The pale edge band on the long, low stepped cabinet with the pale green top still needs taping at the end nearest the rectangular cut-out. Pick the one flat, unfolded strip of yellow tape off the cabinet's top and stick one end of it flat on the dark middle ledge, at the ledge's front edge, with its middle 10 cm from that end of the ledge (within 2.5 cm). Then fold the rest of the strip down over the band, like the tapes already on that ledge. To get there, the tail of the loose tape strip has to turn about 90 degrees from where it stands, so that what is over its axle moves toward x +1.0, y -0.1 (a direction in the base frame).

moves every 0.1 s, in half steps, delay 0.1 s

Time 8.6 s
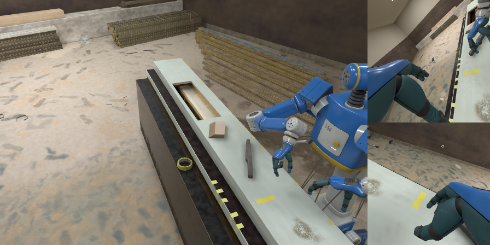C532 R621732506517593466406505467031t515515625i515579625m506544574e609721602 L629692428478597513583526451096t515512623i521394624m504394625e725696420

R501508498504500501500
R501520493509500502500
R501538480517500504500
R500552472525500505500
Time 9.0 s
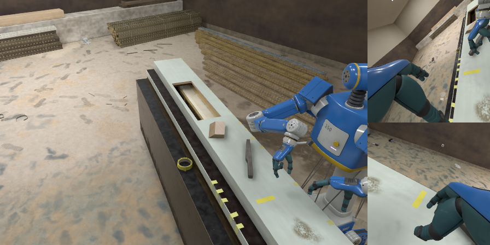C532 R621734505517594469406506467031t515515625i515579625m506544574e609722600 L629692428478597513583526451096t515512623i521394624m504394625e725696420

R502556470526500506500
R502552473522498505500
R501536480516498503500
R501522490512500502500
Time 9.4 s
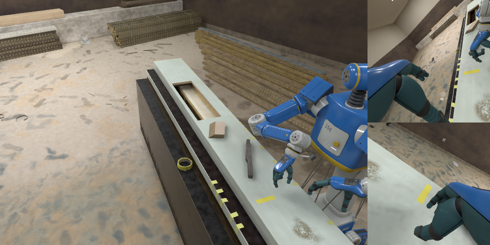C532 R621747499513598487406508468031t515515625i515579625m506544574e610721589 L629692428478597513583526451096t515512623i521394624m504394625e725696420

R501508498
hold
hold
R500498500
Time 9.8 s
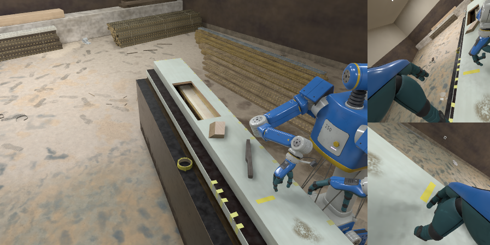C532 R621749498512599491405509469031t515515625i515579625m506544574e611721587 L629692428478597513583526451096t515512623i521394624m504394625e725696420

R502502491
R501506483
R503506481
R500506484499498502500
